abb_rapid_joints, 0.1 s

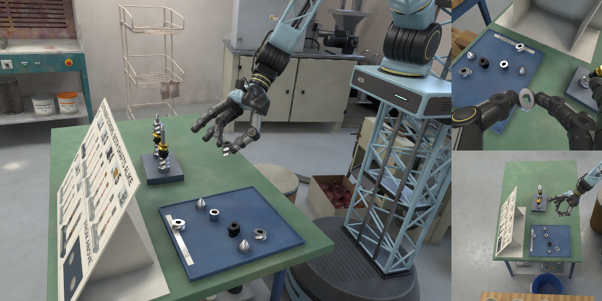R joints -25 39 -21 124 -54 -35 125, 731 179 156, 53 40 -75, 60 -80 1, 24, tips 0 -25 176, 30 99 174, 0 22 178, -30 95 176. Torso joints 631. Camera 949 927 532, -24 -86 -46, -97 24 6
MoveAbsJ [-24.9,38.9,-20.6,123.7,-54.4,-35.3,125.4], vmax, fine, tool0;
g_MoveTo 23.7;
Set_thumb [0.0,-25.0,175.6];
Set_index [30.3,99.5,174.2];
Set_middle [0.0,22.0,178.2];
Set_ring [-30.3,95.1,175.9];
Set_torso [630.6];

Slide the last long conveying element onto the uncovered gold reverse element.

MoveAbsJ [-19.1,39.0,-20.6,117.6,-74.3,-39.2,134.3], vmax, fine, tool0;
g_MoveTo 8.7;
Set_thumb [0.0,-19.0,173.6];
Set_index [30.3,94.5,176.2];
Set_middle [0.0,12.0,174.2];
Set_ring [-30.3,94.0,176.0];
